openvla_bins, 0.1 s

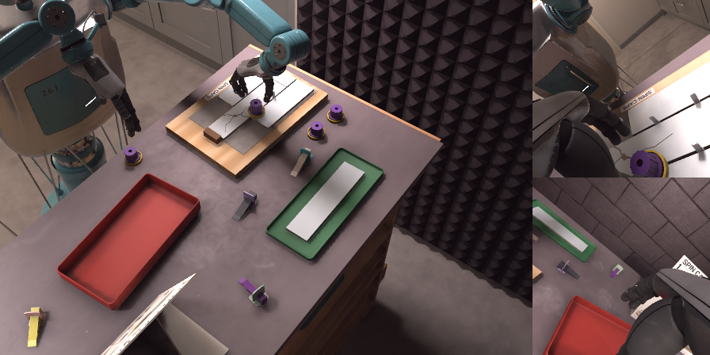R -309 -134 1236, 3 62 79, 69 56 -47, 96, tips 15 -12 123, 21 106 124, 4 106 125. L -29 -209 1482, 3 61 79, 90 32 -29, 49, tips 15 -15 124, 24 -79 126, 7 -79 125. Base. Camera 1130, -3 -62 -79

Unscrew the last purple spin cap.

128 128 128 128 128 128 255 128 128 128 128 128 128 128 128 128 129 130 129 128 128 128 124 128 125 128 128 130 128 128 130 128 128 128 128
